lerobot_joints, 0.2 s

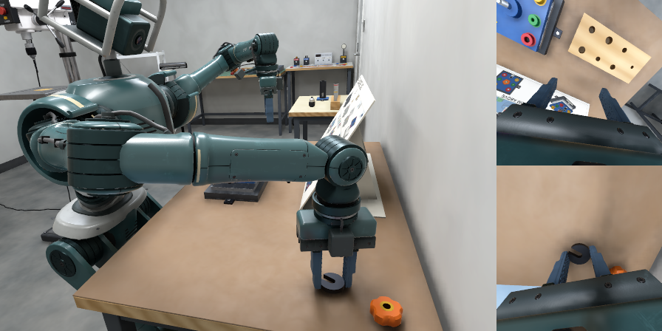R joints 101 37 -111 70 -76 81 -75, 568 -269 19, -1 0 -100, 96 26 -1, 38. L joints 134 63 -112 120 -65 96 -111, 358 269 168, 0 0 -100, -26 97 0, 80. Torso joints 277. Base. Camera 570 -701 395, -27 89 -37, 96 26 -7
{"right_j1.pos": 101.4, "right_j2.pos": 37.0, "right_j3.pos": -111.3, "right_j4.pos": 70.2, "right_j5.pos": -76.1, "right_j6.pos": 80.6, "right_j7.pos": -75.1, "right_grip.pos": 35, "left_j1.pos": 134.2, "left_j2.pos": 63.4, "left_j3.pos": -112.4, "left_j4.pos": 119.5, "left_j5.pos": -65.1, "left_j6.pos": 96.2, "left_j7.pos": -111.2, "left_grip.pos": 73, "t1.pos": 276.9, "forward.pos": 0.0, "left.pos": 0.0, "turn_left.pos": 0.0}

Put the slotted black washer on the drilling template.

{"right_j1.pos": 105.3, "right_j2.pos": 37.0, "right_j3.pos": -112.3, "right_j4.pos": 72.7, "right_j5.pos": -74.2, "right_j6.pos": 82.4, "right_j7.pos": -76.2, "right_grip.pos": 26, "left_j1.pos": 134.2, "left_j2.pos": 63.5, "left_j3.pos": -112.4, "left_j4.pos": 119.6, "left_j5.pos": -65.2, "left_j6.pos": 96.1, "left_j7.pos": -111.2, "left_grip.pos": 73, "t1.pos": 277.4, "forward.pos": -0.1, "left.pos": 0.0, "turn_left.pos": 0.0}
